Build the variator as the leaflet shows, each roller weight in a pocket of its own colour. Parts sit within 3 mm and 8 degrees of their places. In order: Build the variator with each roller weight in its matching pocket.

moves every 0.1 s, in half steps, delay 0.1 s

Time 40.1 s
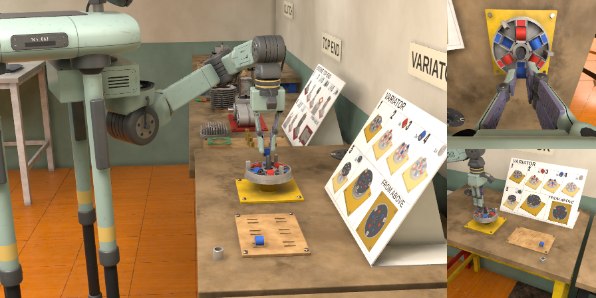C517 R527607611500600500400500493016e498569693

hold
R500514500
R500526500
R500532500
R500526500
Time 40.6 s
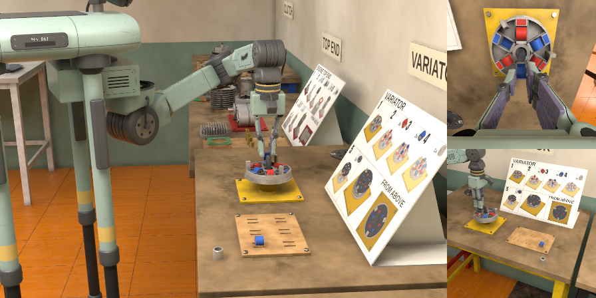C517 R527610611499600500400499493016e499571694

R500520500
R500514500
R500510500
R501506502
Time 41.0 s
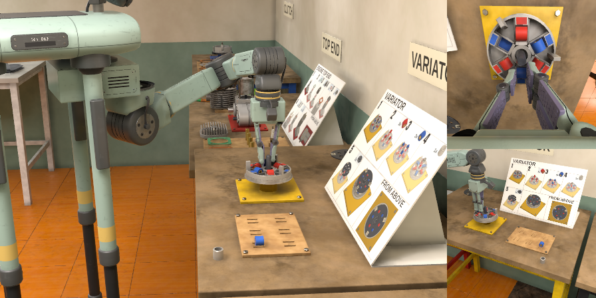C517 R527614611500600500400500493016e499573694

R501504502
hold
hold
hold
R500500500500500500510
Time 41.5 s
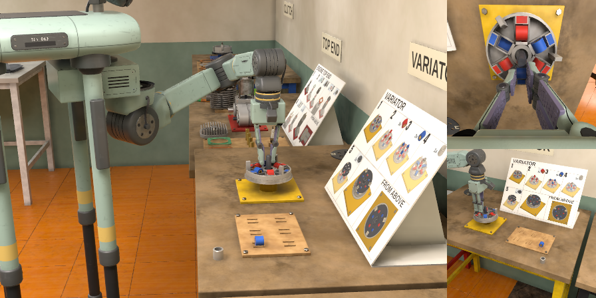C517 R527615611500600500400500493016e499573695

R500500500500500500505
hold
hold
R500494500
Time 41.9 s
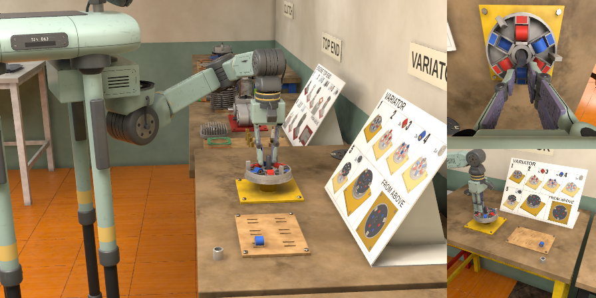C517 R527615611500600500400500493022e499573695

R500484500
R500472500
R499460498
R498456480500500500508
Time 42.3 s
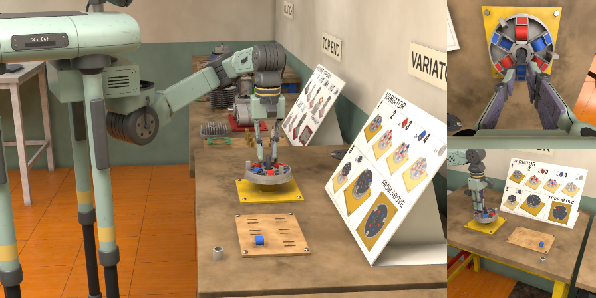C517 R527611611500600500400500493022e498572694

R493454448
R489462412
R485478386500498500500
R484492369
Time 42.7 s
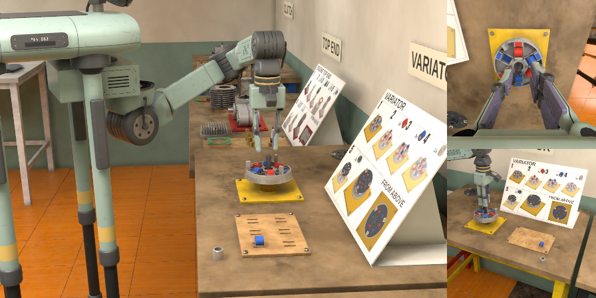C517 R525602599500600500400500493030e503565686

R483504363499498498500
R483512363498498499500
R483520365498496499500e538496380
R484526367e542528375
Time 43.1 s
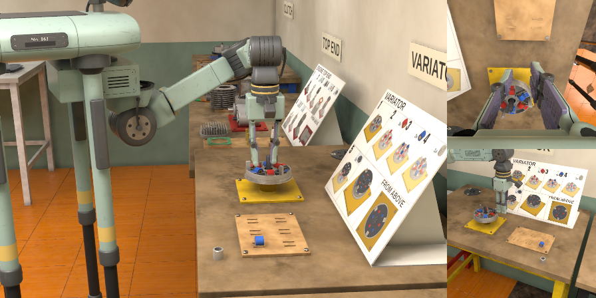C517 R522603571500600501400500492030e512558662

R483532365e537534370
R484538367498498501500e522528370
R485540371498496499500
R486546381
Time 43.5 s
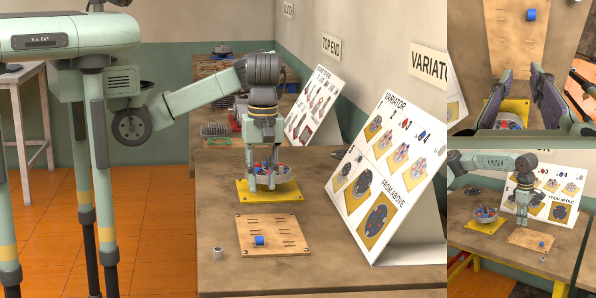C517 R519610544499600501401499490030e519563636

R487548393498498499500
R490546417
R494538445
R501526475
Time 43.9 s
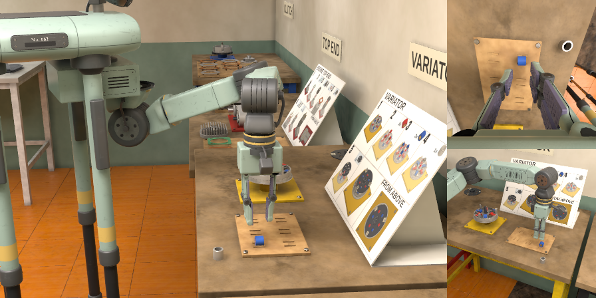C517 R517619524500600500401500488030e519567615

R502512491
hold
hold
hold
hold
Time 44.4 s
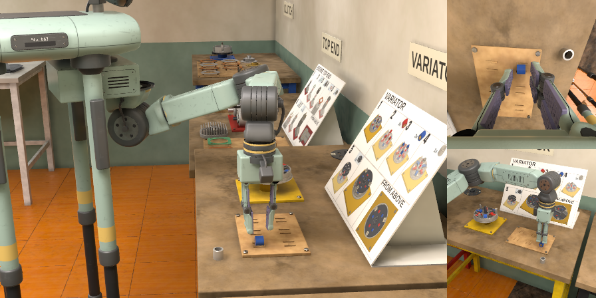C517 R517621522500600500401500488030e519568612

R501512502500498500500
R501524504
R501526504
R501522502
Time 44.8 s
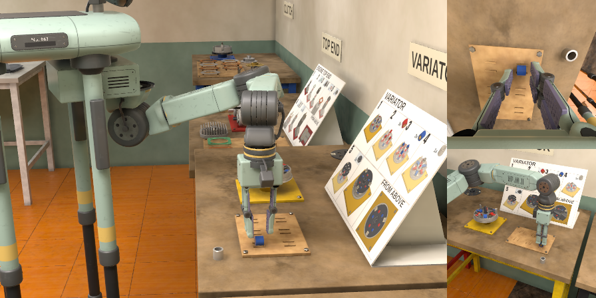C517 R517624523500600500401500487030e519569613

R500514500
R500508500
hold
R500502500500500500484
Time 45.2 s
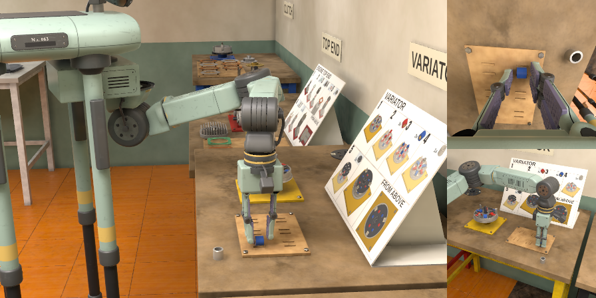C517 R517627523500600500401500487030e520571613

R500500500
hold
hold
hold
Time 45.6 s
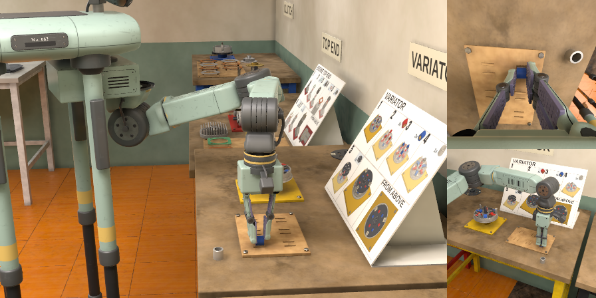C517 R517627523500600500401500487017e520571613

hold
R500500500500500500496
hold
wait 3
R500492500
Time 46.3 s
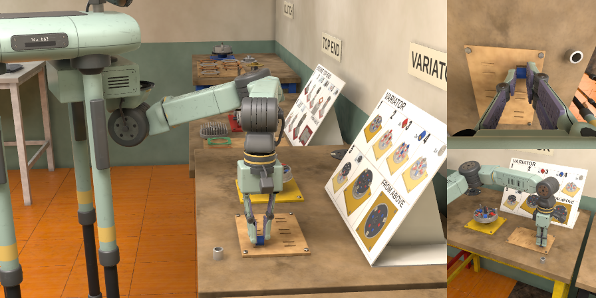C517 R517627523500600500401500487017e520571613

R500480500
R500468500
R501460504500502500500
R506454527500516500500
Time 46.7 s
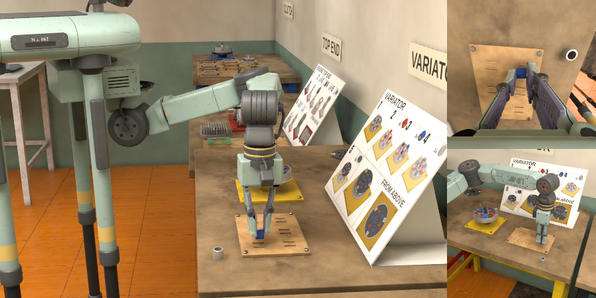C517 R517622523500600499401500487017e519569613

R512452555500534500500
R520454584500560500500
R524458601502582501500
R526466611502592501500
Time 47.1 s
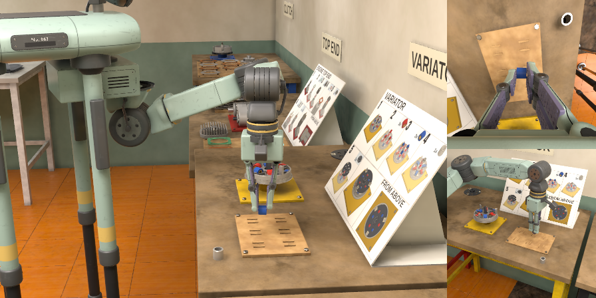C517 R520613535501600499402501518017e520566622

R526472611502592501500
R528478617502596499500
R528480617502596499500e491506605
R528486615502594499500e481496606
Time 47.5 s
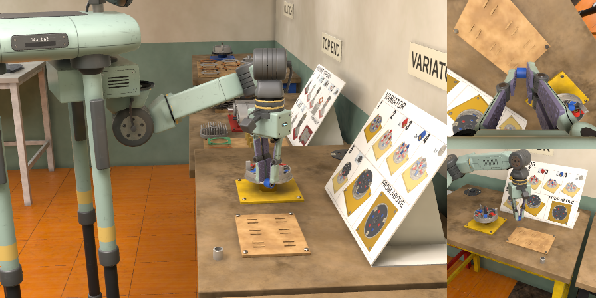C517 R525607558500600499433501574017e521569643

R528488617502596501500e471492608
R528492617502596501500e465492606
R528496615502594501500e461500601
R525502605502586499500e458500592
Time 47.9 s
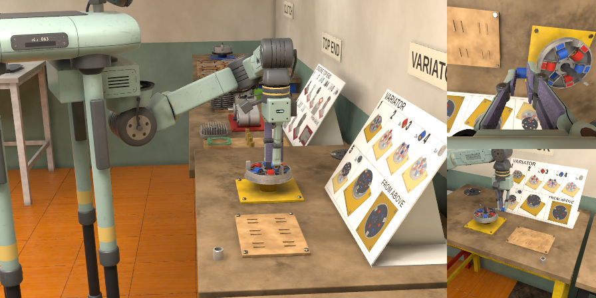C517 R530605582500600500494501600017e516568665

R523508591500574500500e458498577
R518510568500556500500e463488557
R509510539502536501500e479496533
R503508518502518499500e491500513
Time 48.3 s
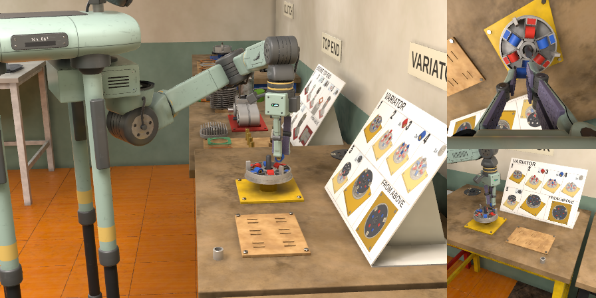C517 R534606599500600499540501592017e507568681

R502504506
hold
hold
R500514500
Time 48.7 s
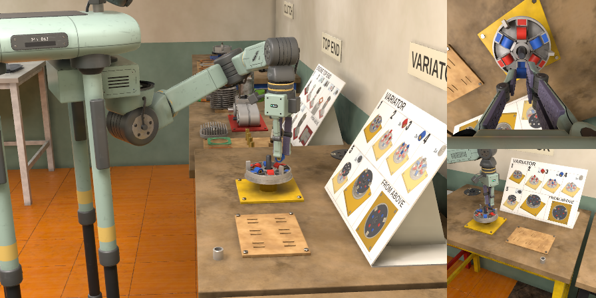C517 R534607600500600500544500590017e506568683

R502526499
R502530499
R499526498
R498520499
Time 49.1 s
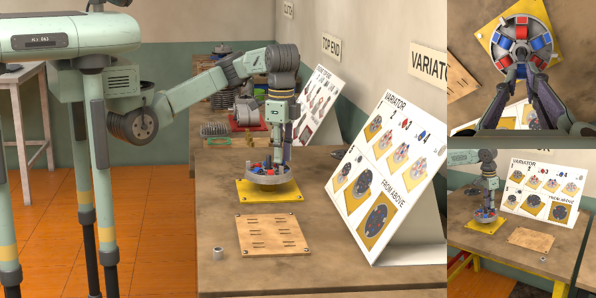C517 R534611600500600500544500590017e506570684

R500516500
R502510499
R500508500
hold
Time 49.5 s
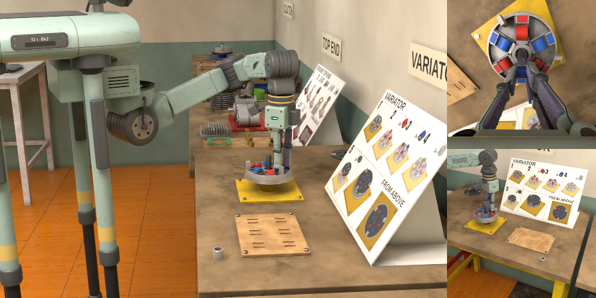C517 R534614600500600500544500590017e507572684

hold
hold
R500500500500502500510
R500500500500502500505
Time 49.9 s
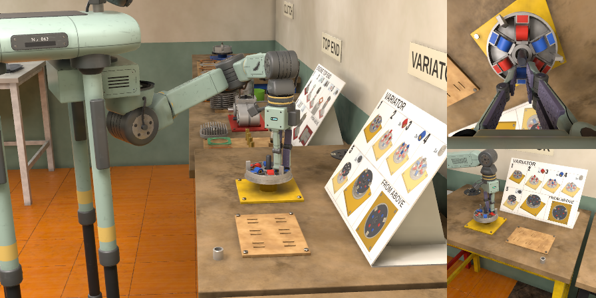C517 R534615600500600500544500590017e507572684

hold
hold
R500494500
R500484500
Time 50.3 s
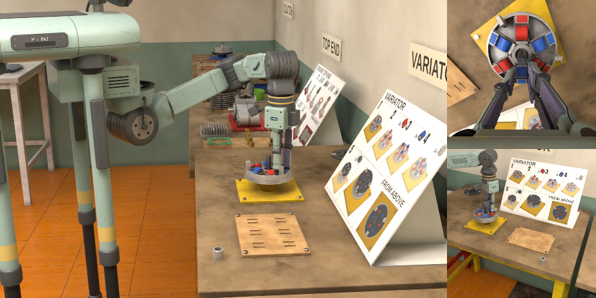C517 R534615600500600500545500589022e507572684

R500472500
R500462500
R494448487500496500514
R484438461501490502500
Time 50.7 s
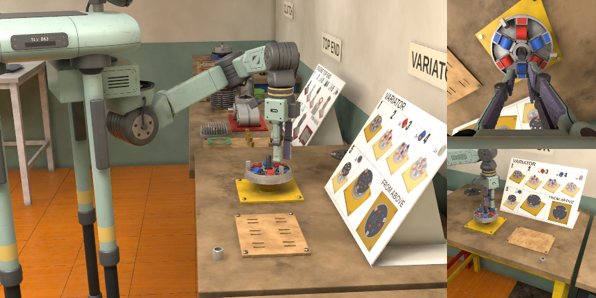C517 R534608600500600500545500590022e506569684

R469436430500484500500
R457440402500476500500
R447452384500470500500
R444468375500466500500e527468388
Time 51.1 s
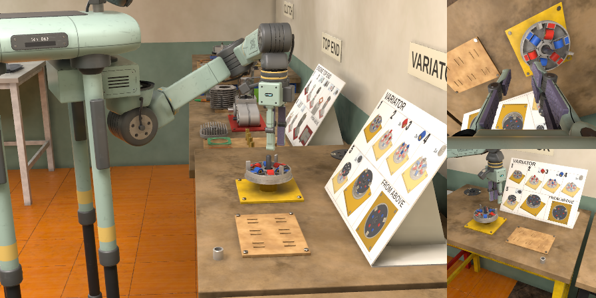C517 R528596584500600500532500595036e509560672

R444484373500466500500e530488383
R441498371500466500500e530504376
R442508375500468500500e517498380
R444518375498468501500e516514378
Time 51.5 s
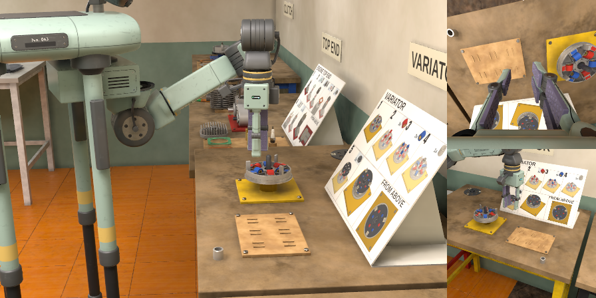C517 R516593558500600501509499600036e514555648

R447530376498468499500e509518381
R446544378498468501500
R448556386498468501500
R451570391498466499500
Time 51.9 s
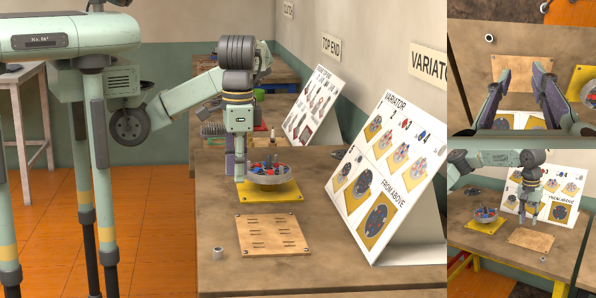C517 R505599533499600501486499599036e516557623

R459584404498468499500
R469592424498470499500
R481582449498476501500
R490562472498484501500
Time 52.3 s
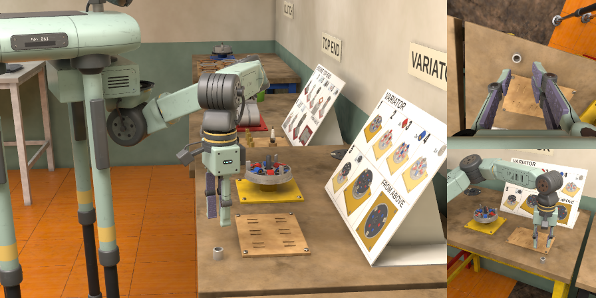C517 R497616515500600501465499594036e513562604

R497536488498492501500
hold
hold
hold
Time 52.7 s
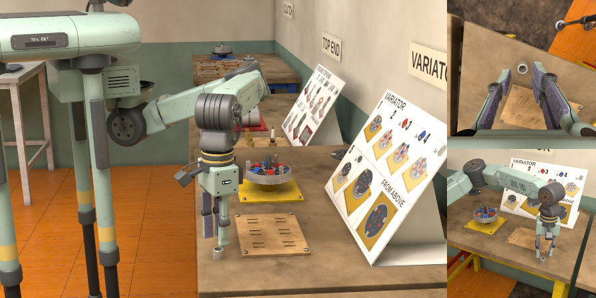C517 R496622512500600500460500592036e513565601

hold
R501514502500500500496
R499524502
R499528502
R500522500
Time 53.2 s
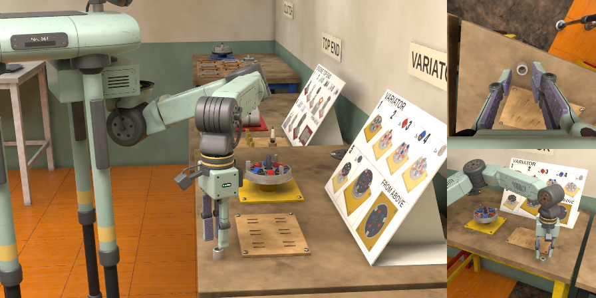C517 R496625513500600500460500592032e514566601

R500518500
R500512500
hold
hold
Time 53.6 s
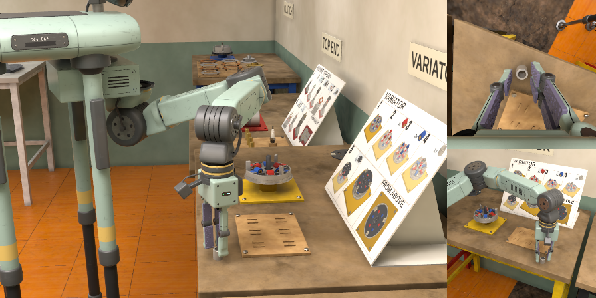C517 R496628513500600500460500592032e515568601

R500498500500500500485
hold
hold
hold
